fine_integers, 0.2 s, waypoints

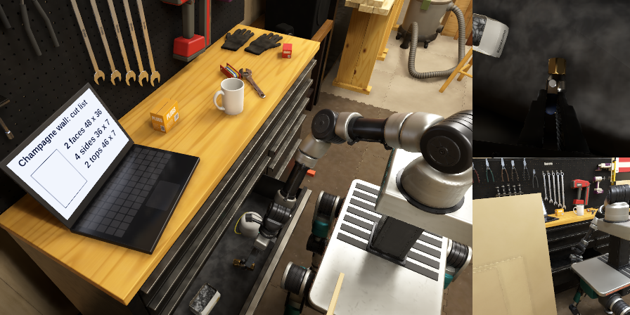R 140 -425 490, 37 -21 -91, -93 -9 -36, 14. Camera 710 -172 1699, -62 -34 -71, -47 88 0
13986,-42484,48999,-21482,20492,-6379,1410

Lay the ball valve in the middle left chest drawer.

13901,-42527,47998,-21507,20503,-6414,722
